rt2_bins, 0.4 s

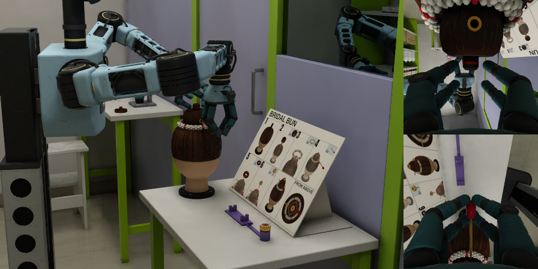R 450 -101 263, 1 0 -100, -97 -24 0, 2, tips 19 -8 131, 19 9 131, -19 10 131, -19 -10 131. L 411 107 311, 27 -89 -37, 96 30 0, 35, tips 19 26 131, 19 -26 131, -19 -26 131, -19 26 131. Base. Camera 178 -1694 665, 13 96 -25, 99 -14 0

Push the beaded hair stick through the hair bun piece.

0 127 128 128 128 128 128 255 128 128 128 128 128 128 128 128 128 128 128 128 128 127 125 128 128 128 174 128 128 128 128 128 128 128 128 128 128 128 128 128 128 128
